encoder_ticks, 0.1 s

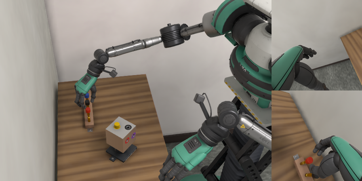R joints 44 40 -37 58 68 -52 -27, 610 -349 962, 1 0 -100, 92 40 1, 33, tips 15 23 124, 24 71 125, 6 70 125, -10 40 66, -21 39 59. L joints 60 66 -39 113 63 -88 40, 486 295 1241, 0 -1 -100, -100 -5 0, 96, tips 15 12 123, 21 -106 124, 4 -106 125, -13 -107 122, -28 -104 102. Torso joints 419. Base. Camera 819 812 2076, -26 -70 -67, -94 35 1
2553,2507,1628,2707,2827,1452,1740,33,15,23,124,24,71,125,6,70,125,-10,40,66,-21,39,59,2729,2798,1607,3339,2764,1050,2498,96,15,12,123,21,-106,124,4,-106,125,-13,-107,122,-28,-104,102,419,0,0,2048

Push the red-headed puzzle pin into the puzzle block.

2555,2496,1627,2687,2828,1460,1727,33,14,23,124,24,71,125,6,70,125,-10,40,65,-21,39,59,2729,2798,1607,3339,2764,1050,2498,96,15,12,123,21,-106,124,4,-106,125,-13,-107,122,-28,-104,102,419,0,0,2048
